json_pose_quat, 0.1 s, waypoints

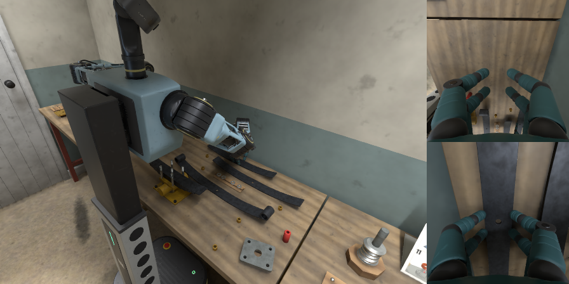R 541 -93 18, 0 0 -100, -100 -1 0, 38, tips 19 -27 131, 19 27 131, -19 27 131, -19 -27 131. L 363 430 236, 0 0 -100, 100 1 0, 28, tips 18 22 131, 19 -22 131, -19 -22 131, -19 22 131. Base. Camera -305 -629 740, 64 56 -52, 66 -75 2
{"right": {"position": [0.541, -0.093, 0.018], "rotation": [0.001, 0.710, -0.704, 0.000], "gripper": 0.038, "thumb": [0.019, -0.027, 0.131], "index": [0.019, 0.027, 0.131], "middle": [-0.019, 0.027, 0.131], "ring": [-0.019, -0.027, 0.131]}, "left": {"position": [0.363, 0.430, 0.236], "rotation": [0.000, 0.705, 0.709, 0.000], "gripper": 0.028, "thumb": [0.018, 0.022, 0.131], "index": [0.019, -0.022, 0.131], "middle": [-0.019, -0.022, 0.131], "ring": [-0.019, 0.022, 0.131]}, "base": [0.000, 0.000, 0.000]}

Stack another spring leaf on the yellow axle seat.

{"right": {"position": [0.540, -0.094, 0.014], "rotation": [0.000, 0.713, -0.701, 0.000], "thumb": [0.019, -0.025, 0.131], "index": [0.019, 0.024, 0.131], "middle": [-0.019, 0.024, 0.131], "ring": [-0.019, -0.024, 0.131]}, "left": {"position": [0.363, 0.430, 0.235], "rotation": [-0.002, 0.708, 0.706, 0.000], "ring": [-0.019, 0.023, 0.131]}}
